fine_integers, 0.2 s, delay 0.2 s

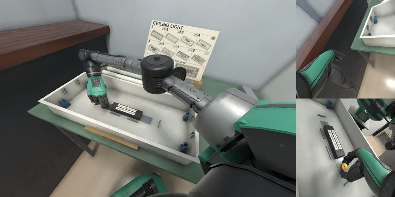R 537 -65 26, -1 0 -100, -98 17 1, 24, tips 15 27 124, 24 66 125, 6 67 125, -10 40 66, -22 39 59. L 461 285 141, 0 0 -100, -100 0 0, 96, tips 15 12 123, 21 -106 124, 4 -106 125, -13 -107 122, -28 -104 102. Base. Head -32 37. Camera 152 -46 427, 56 -42 -72, -52 -85 9
53718,-6478,2628,20144,-24015,-10,2419,1528,2733,12397,2363,6627,12525,639,6677,12538,-987,3990,6587,-2150,3921,5942,46062,28498,14117,22220,-22203,-14,9600,1504,1199,12309,2111,-10567,12423,399,-10621,12530,-1255,-10690,12154,-2815,-10437,10222,0,0,0,-5528,6472

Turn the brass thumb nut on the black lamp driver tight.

53643,-6548,2455,10236,-29656,94,2141,1530,3168,12400,2377,6685,12538,639,6785,12514,-989,3993,6601,-2089,3949,5863,46069,28489,14118,22220,-22204,-15,9600,1502,1198,12309,2112,-10567,12423,399,-10621,12530,-1257,-10690,12154,-2816,-10437,10222,1,0,-2,-5509,6483
